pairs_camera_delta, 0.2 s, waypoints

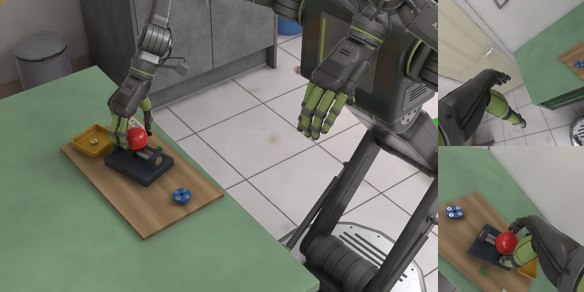R -196 -28 1495, 3 77 64, -63 51 -59, 65, tips 15 6 125, 24 87 125, 6 87 125, -10 40 66, -21 39 59. L 189 -57 1107, 3 77 63, 76 -43 49, 96, tips 15 12 123, 21 -106 124, 4 -106 125, -13 -107 122, -28 -104 102. Base. Camera 1847, -3 -77 -63

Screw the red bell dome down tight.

R: position x=-2 y=+1 z=+0 rotation rx=-0.6 ry=-3.4 rz=-3.0 grip=-1 thumb thumb_x=+0 thumb_y=+0 thumb_z=+0 index index_x=+0 index_y=+0 index_z=+0 middle middle_x=+0 middle_y=+0 middle_z=+1 ring ring_x=+0 ring_y=+0 ring_z=+0 little little_x=+0 little_y=+0 little_z=-1 | L: position x=+0 y=+0 z=+0 | base forward=+0 left=+0 turn_left=+0.0
